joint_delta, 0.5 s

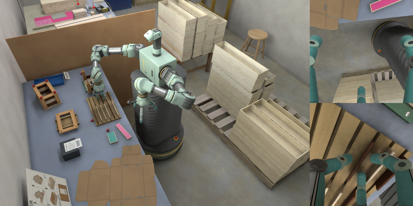R joints 85 46 -96 111 -127 98 45, 458 -222 42, 0 0 -100, -98 18 0, 38, tips 0 -27 146, 23 14 147, -23 14 147. L joints 128 65 -99 111 -117 138 -79, 382 354 319, 0 0 -100, 24 -97 0, 142, tips 0 82 147, 71 -41 147, -71 -41 147. Torso joints 306. Base. Camera 911 1228 1444, -40 -57 -72, -82 58 0

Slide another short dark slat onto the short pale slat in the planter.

R496499499499497497502479t500512502i490494500m510494500 B500500500
